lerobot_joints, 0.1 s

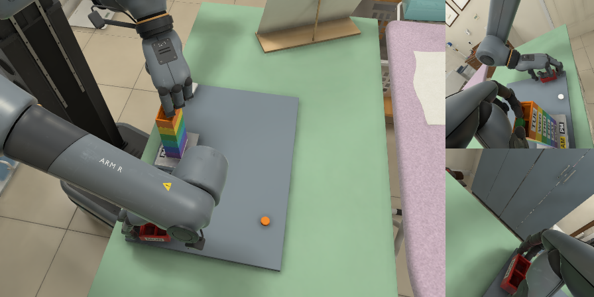R joints 79 41 -111 48 -69 94 -11, 554 -275 36, 1 1 -100, -89 -46 -2, 73, tips 17 2 124, 28 91 124, 6 91 125, -13 40 66. L joints 43 24 -57 119 26 -87 46, 472 -82 165, -1 4 -100, -83 56 3, 4, tips 17 -31 108, 25 -59 109, 6 -45 67, -13 -41 60. Torso joints 727. Base. Camera 800 -403 674, -30 46 -83, 86 52 -2
{"right_j1.pos": 79.2, "right_j2.pos": 40.8, "right_j3.pos": -111.0, "right_j4.pos": 47.6, "right_j5.pos": -68.9, "right_j6.pos": 94.2, "right_j7.pos": -10.9, "right_grip.pos": 76, "right_thumb_x.pos": 16.7, "right_thumb_y.pos": 2.1, "right_thumb_z.pos": 123.7, "right_index_x.pos": 27.7, "right_index_y.pos": 91.5, "right_index_z.pos": 124.5, "right_middle_x.pos": 5.6, "right_middle_y.pos": 91.2, "right_middle_z.pos": 124.5, "right_ring_x.pos": -13.1, "right_ring_y.pos": 40.2, "right_ring_z.pos": 66.4, "left_j1.pos": 42.6, "left_j2.pos": 24.3, "left_j3.pos": -57.4, "left_j4.pos": 119.1, "left_j5.pos": 25.7, "left_j6.pos": -87.4, "left_j7.pos": 46.2, "left_grip.pos": 5, "left_thumb_x.pos": 16.8, "left_thumb_y.pos": -30.9, "left_thumb_z.pos": 107.6, "left_index_x.pos": 25.0, "left_index_y.pos": -59.2, "left_index_z.pos": 109.2, "left_middle_x.pos": 5.6, "left_middle_y.pos": -44.6, "left_middle_z.pos": 67.1, "left_ring_x.pos": -13.4, "left_ring_y.pos": -41.4, "left_ring_z.pos": 59.8, "t1.pos": 726.9, "forward.pos": 0.0, "left.pos": 0.0, "turn_left.pos": 0.0}

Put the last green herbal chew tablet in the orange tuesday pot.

{"right_j1.pos": 78.8, "right_j2.pos": 40.5, "right_j3.pos": -111.1, "right_j4.pos": 47.2, "right_j5.pos": -69.0, "right_j6.pos": 93.9, "right_j7.pos": -11.0, "right_grip.pos": 76, "right_thumb_x.pos": 16.8, "right_thumb_y.pos": 1.3, "right_thumb_z.pos": 123.0, "right_index_x.pos": 27.3, "right_index_y.pos": 91.3, "right_index_z.pos": 124.5, "right_middle_x.pos": 5.6, "right_middle_y.pos": 92.2, "right_middle_z.pos": 124.5, "right_ring_x.pos": -13.4, "right_ring_y.pos": 41.0, "right_ring_z.pos": 65.6, "left_j1.pos": 42.5, "left_j2.pos": 24.3, "left_j3.pos": -57.6, "left_j4.pos": 119.0, "left_j5.pos": 25.6, "left_j6.pos": -87.3, "left_j7.pos": 46.2, "left_grip.pos": 0, "left_thumb_x.pos": 17.2, "left_thumb_y.pos": -34.3, "left_thumb_z.pos": 106.5, "left_index_x.pos": 25.0, "left_index_y.pos": -55.7, "left_index_z.pos": 107.5, "left_middle_x.pos": 5.6, "left_middle_y.pos": -44.6, "left_middle_z.pos": 67.0, "left_ring_x.pos": -13.3, "left_ring_y.pos": -41.4, "left_ring_z.pos": 59.7, "t1.pos": 726.9, "forward.pos": 0.1, "left.pos": 0.0, "turn_left.pos": 0.0}
